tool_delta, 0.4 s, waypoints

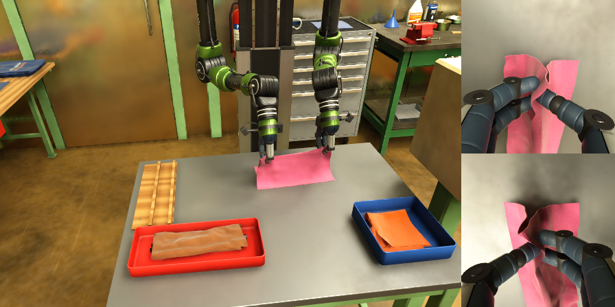R 96 626 930, 0 100 3, -13 -3 99, 0, tips 0 -6 142, 12 8 145, -12 8 144. L 293 626 974, -1 100 4, 15 4 -99, 0, tips 0 5 141, 12 -7 144, -12 -6 144. Base. Camera 1560, -2 54 84, 100 4 0

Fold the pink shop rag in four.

R499515454500501505500t500515492i500487494m500487494 L504499453500500503500t500487493i500512495m500512494 B500500500
